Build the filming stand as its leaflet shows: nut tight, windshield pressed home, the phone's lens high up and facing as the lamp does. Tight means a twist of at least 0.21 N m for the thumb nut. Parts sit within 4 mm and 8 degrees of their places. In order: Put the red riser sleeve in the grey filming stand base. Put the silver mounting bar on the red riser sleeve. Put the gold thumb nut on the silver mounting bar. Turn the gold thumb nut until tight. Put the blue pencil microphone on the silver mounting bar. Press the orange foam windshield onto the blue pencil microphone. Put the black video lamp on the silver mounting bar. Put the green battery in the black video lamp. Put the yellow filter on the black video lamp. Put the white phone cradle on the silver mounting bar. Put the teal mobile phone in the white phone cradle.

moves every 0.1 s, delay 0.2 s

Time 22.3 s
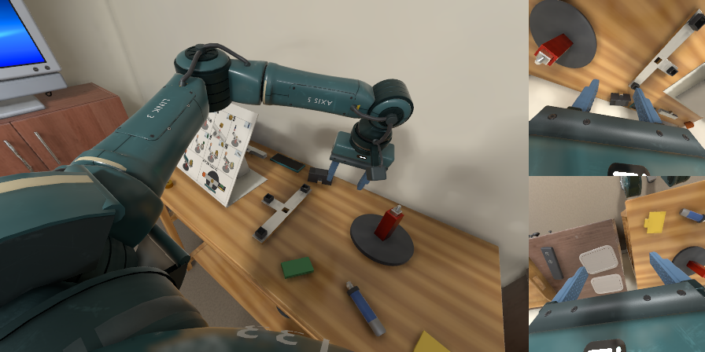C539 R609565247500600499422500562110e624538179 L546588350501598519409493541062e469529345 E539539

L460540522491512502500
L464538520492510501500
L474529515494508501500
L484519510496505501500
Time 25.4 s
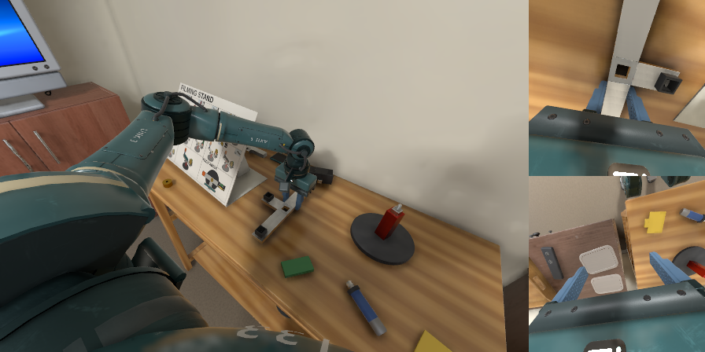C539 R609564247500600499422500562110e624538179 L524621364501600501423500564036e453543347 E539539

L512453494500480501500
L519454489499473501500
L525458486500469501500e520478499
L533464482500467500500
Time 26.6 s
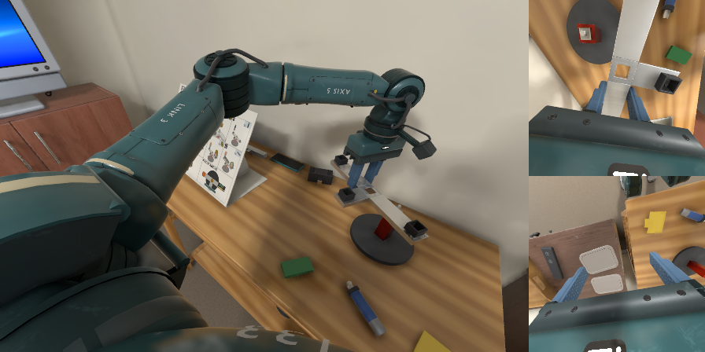C539 R609565247500600499422500562110e624538179 L564584342499600500408499461036e491528339 E539539

L505509498
L500506500
hold
hold
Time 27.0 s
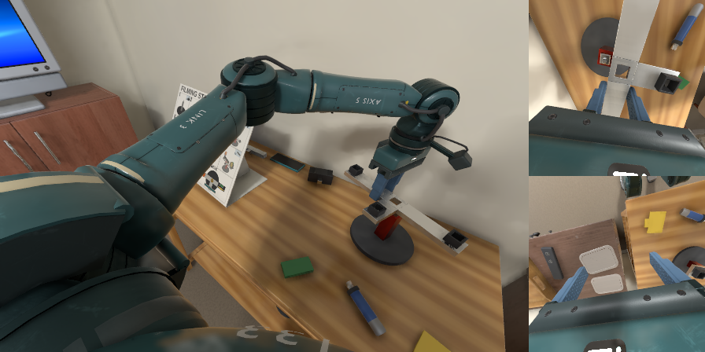C539 R609565247500600499422500562110e624538179 L570588338500600500412500452036e495530337 E539539

hold
L504499502
L509500504500499500500
L515502506
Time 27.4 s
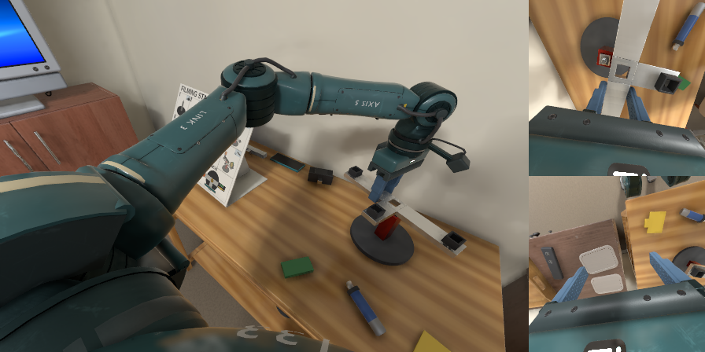C539 R609565247500600499422500562110e624538179 L571588339500600500412500452036e496530337 E539539

L517504508500499499500
L512509506500499499500
L505514502
L501516500e501506500
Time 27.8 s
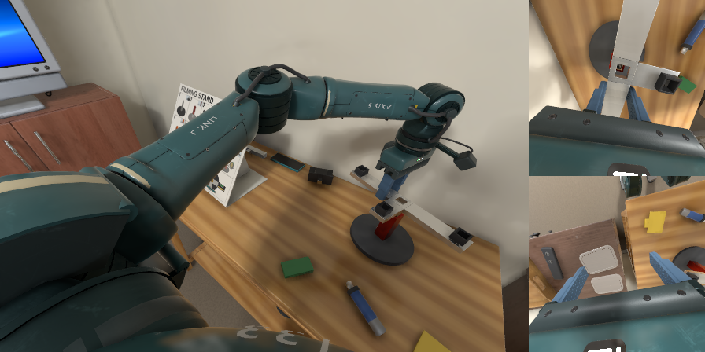C539 R609565247500600499422500562110e624538179 L576590341500600500413500451036e501532334 E539539

L500514500e501503500
L500510500
L500506500
hold
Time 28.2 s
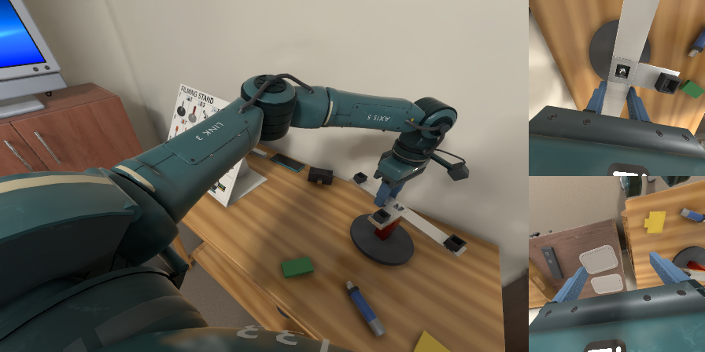C539 R609565247500600499422500562110e624538179 L577596341500600500413500451036e502535334 E539539

L500500499
hold
L500499500
hold
hold
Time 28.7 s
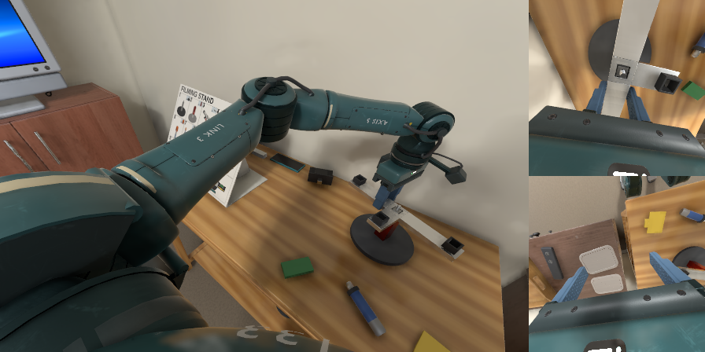C539 R609565247500600499422500562110e624538179 L577597341500600500413500451036e502535334 E539539

hold
L500500500
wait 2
L500500500500501500500
L500500500500503500500
L501499501499505500500
L502499501499506500500
L502499501500505500500
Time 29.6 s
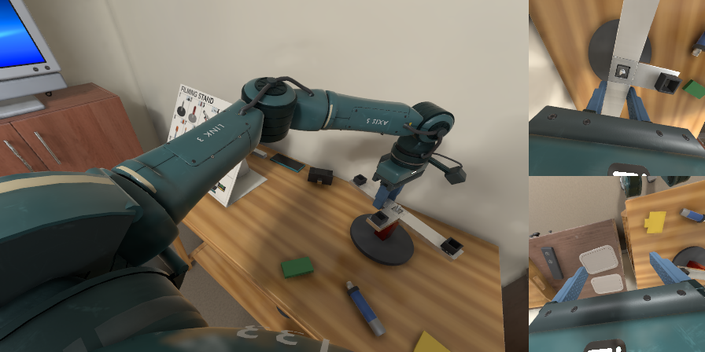C539 R609565247500600499422500562110e624538179 L577597342501600500411500454036e502535333 E539539

L502499501500506499500
hold
hold
L501499501500502500500
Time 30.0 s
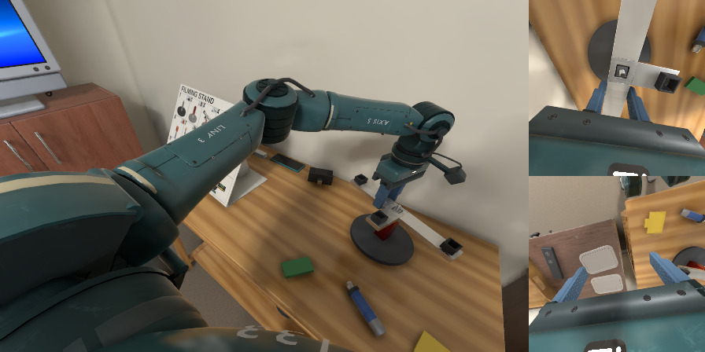C539 R609565247500600499422500562110e624538179 L577597342501600499410500457036e503536333 E539539

L501499500501500500500
L500499500501498500500
L499499500500496500500
L499499500500495500500
L499499500500496500500
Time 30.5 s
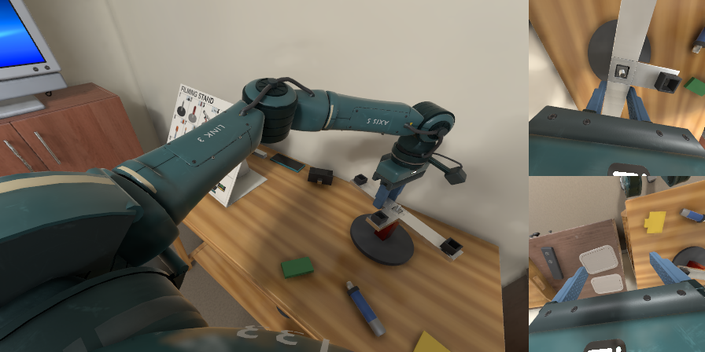C539 R609565247500600499422500562110e624538179 L577597341501600500411500454036e502535334 E539539

hold
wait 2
L500499500500499500500
hold
L500500499500499500500
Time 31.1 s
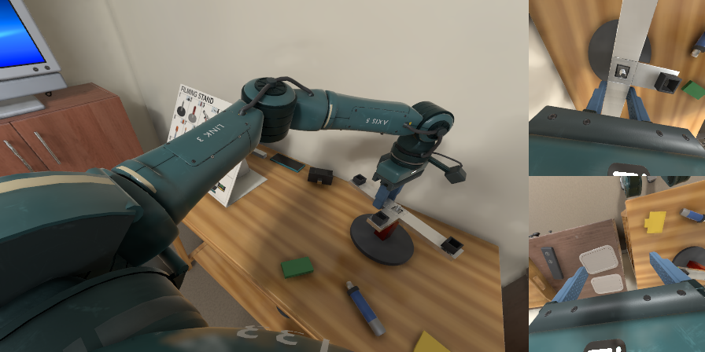C539 R609565247500600499422500562110e624538179 L577597341501600500413500451036e502535334 E539539

hold
hold
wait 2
L500500500500500500514
hold
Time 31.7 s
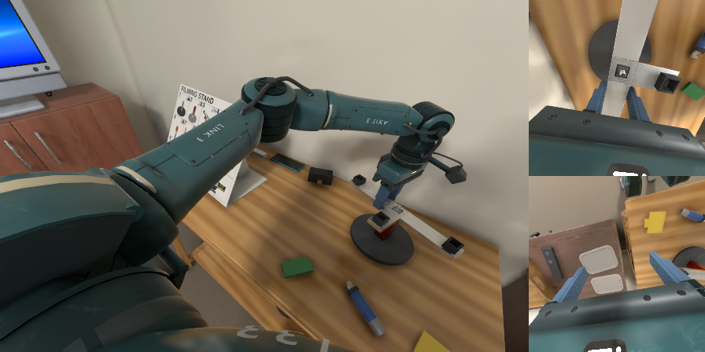C539 R609565247500600499422500562110e624538179 L577597341501600500413500450036e502535334 E539539

hold
hold
hold
hold
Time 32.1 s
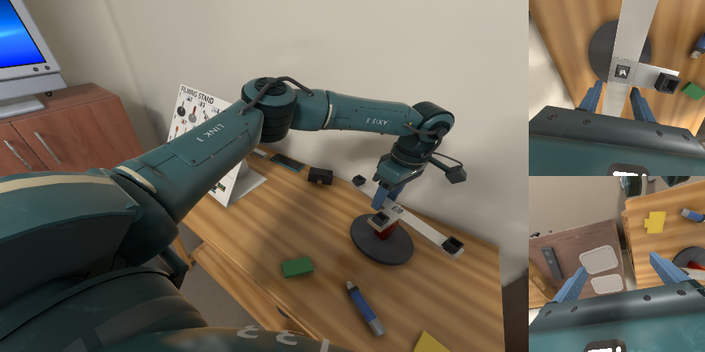C539 R609565247500600499422500562110e624538179 L577597341501600500413500450050e502535334 E539539

L500499500
L500498500
L499490500500499500500
L498479501
L492469502499494500500
L481465505496486500500
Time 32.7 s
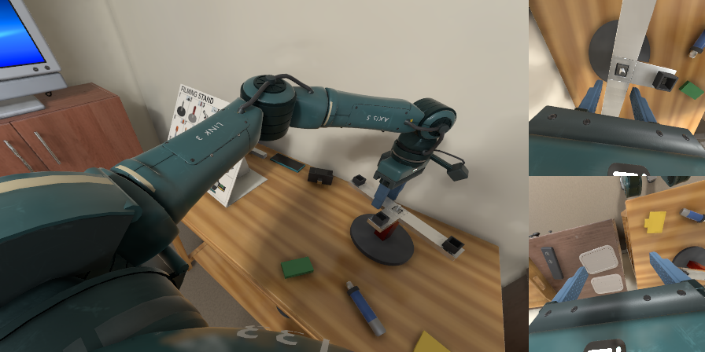C539 R609565247500600499422500562110e624538179 L576593341501600500414501449050e501533334 E539539

L470464508494478499500
L460467511492471499500
L455471512491467500508
L454474512491465501500
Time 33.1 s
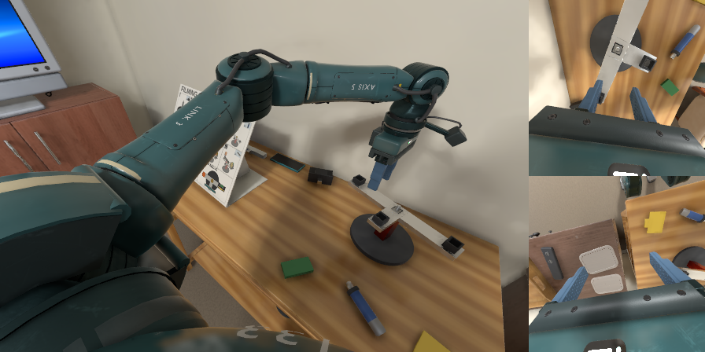C539 R609565247500600499422500562110e624538179 L567580344502600494428498431050e494527337 E539539

L454476512492465502500
L454479513492465502500e452491506
L453484513492465503500e452494503
L453491513492466504500e454499501
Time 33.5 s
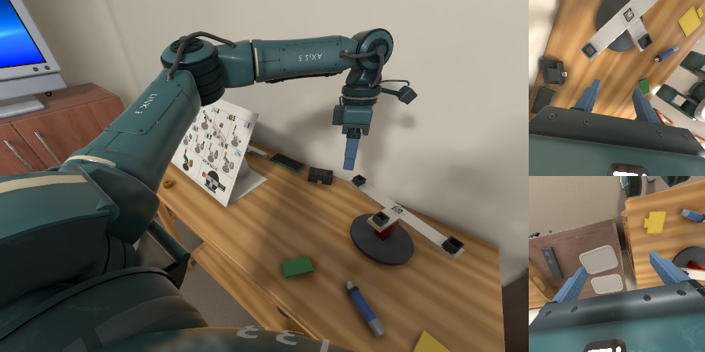C539 R609565247500600499422500562110e624538179 L545568350509598483477485404058e468522344 E539539

L454497513492466504500e455503499
L455502513493466505500e456506497
L454506513493465505500e457507495
L454507513493465506500
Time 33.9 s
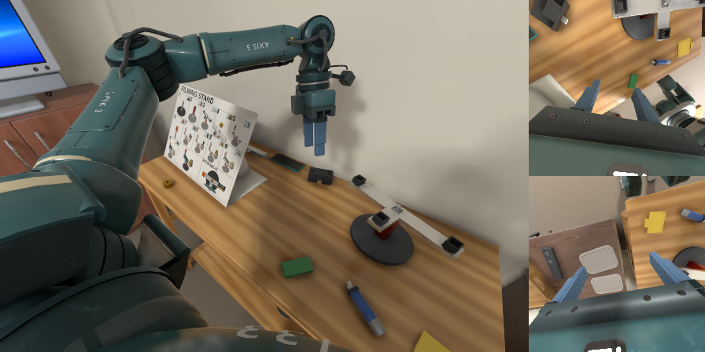C539 R609565247500600499422500562110e624538179 L528566355513597478521475405058e452522344 E539539

L454507513493466506500
L455507513494466507500
L454507514495466507500
L454506514495466508500
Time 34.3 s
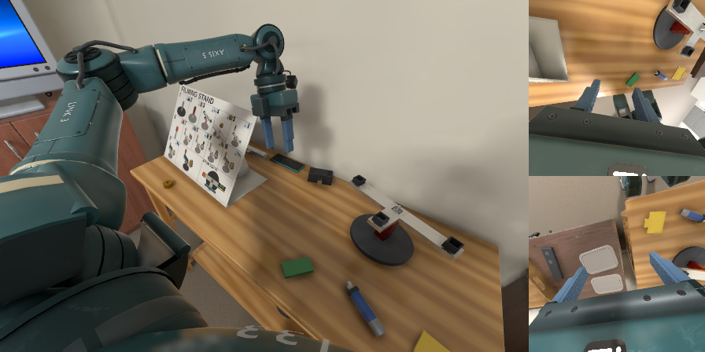C539 R609565247500600499422500562110e624538179 L506569361518595475570470435058e430527340 E539539

L453507515495466508500
L454507515495466508500
L453507515496466508500
L453507515497466508500
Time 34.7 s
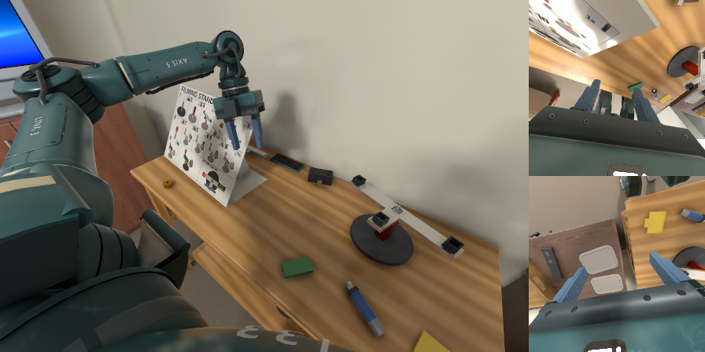C539 R609565247500600499422500562110e624538179 L486572367520595477595475480058e417532334 E539539

L452507515497465509500
L452508515497465509500
L452512515498466509500
L451518515499466509500
